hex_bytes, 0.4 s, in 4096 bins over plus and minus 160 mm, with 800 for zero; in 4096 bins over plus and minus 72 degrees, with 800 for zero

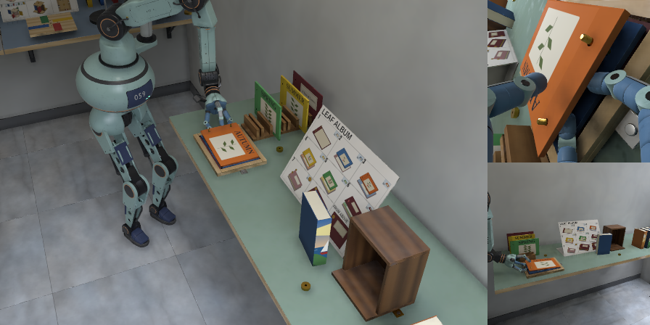R -92 1157 1740, 22 39 -89, -12 92 38, 40, tips 0 -31 147, 25 13 146, -23 11 145. Base. Camera 1198, 0 61 79, 100 0 0

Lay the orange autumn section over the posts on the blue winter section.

80D8237AD800800800A6780081180180680C8017E482A809800800800
